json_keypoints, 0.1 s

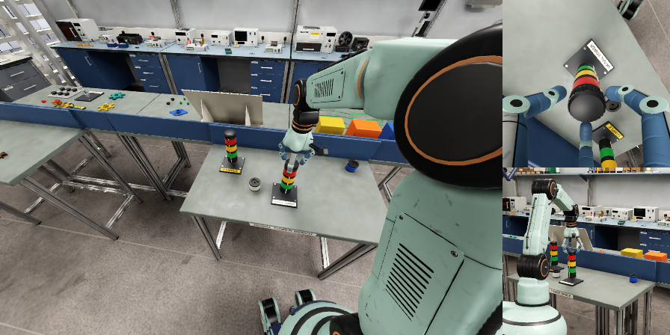R 445 -32 1056, 0 1 -100, 4 100 1, 58, tips 0 -37 147, 32 19 147, -33 18 146. Base. Camera 52 195 1501, 66 -13 -74, -19 -98 0
{"arm": {"points": [444.4, -32.6, 1176.3, 443.1, -71.1, 1056.1, 445.9, 7.1, 1056.5], "thumb": [0.0, -37.3, 146.7], "index": [31.6, 18.8, 146.7], "middle": [-32.5, 18.4, 146.2]}, "base": [0.0, 0.0, 0.000]}

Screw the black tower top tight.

{"arm": {"points": [444.8, -32.6, 1176.3, 458.6, -59.0, 1056.1, 430.5, -5.0, 1056.5], "thumb": [0.0, -29.8, 146.2], "index": [24.6, 14.3, 146.2], "middle": [-25.0, 14.9, 145.7]}}
